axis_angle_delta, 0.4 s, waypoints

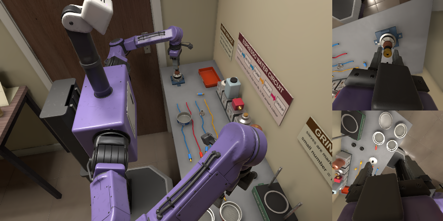R 399 -381 322, 0 0 -100, -77 -64 0, 94. L 379 489 120, 0 0 -100, 42 91 0, 32. Base. Camera 259 -596 888, 1 68 -73, 99 -11 -9

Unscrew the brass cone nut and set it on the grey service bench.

right position: 0.0 0.0 0.0
left position: 0.0 0.0 0.0; rotation: 0.02 0.02 -1.00 5.7; gripper: 1.6
base: 0.0 0.0 0.0
